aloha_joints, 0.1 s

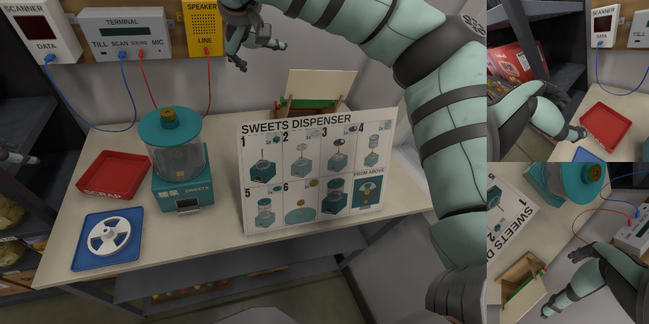R joints 101 54 -60 95 118 -138 35, 549 -214 381, 20 -81 -55, 58 55 -60, 81, tips 13 -10 103, 18 89 104, 3 90 105. L joints 48 62 -17 132 87 -125 153, 497 241 287, 40 -40 -82, -70 -71 0, 46, tips 13 -10 105, 18 -68 105, 3 -69 105. Torso joints 247. Base. Head -19 42. Camera 136 -27 571, 61 -24 -75, -32 -95 4
[0.834, 1.084, -0.296, 2.305, 1.523, -2.186, 2.676, 0.57, 0.013, -0.010, 0.105, 0.018, -0.068, 0.105, 0.003, -0.069, 0.105, 1.760, 0.940, -1.051, 1.660, 2.065, -2.401, 0.605, 1.00, 0.013, -0.010, 0.103, 0.018, 0.089, 0.104, 0.003, 0.090, 0.105, 0.247, 0.000, 0.000, 0.000, -0.332, 0.733]

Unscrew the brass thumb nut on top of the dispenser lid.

[0.831, 1.083, -0.295, 2.305, 1.520, -2.184, 2.673, 0.58, 0.012, -0.010, 0.104, 0.018, -0.069, 0.105, 0.004, -0.069, 0.105, 1.842, 0.843, -1.114, 1.561, 2.105, -2.389, 1.042, 1.00, 0.013, -0.010, 0.103, 0.018, 0.089, 0.104, 0.003, 0.090, 0.105, 0.247, 0.000, 0.000, 0.000, -0.329, 0.733]
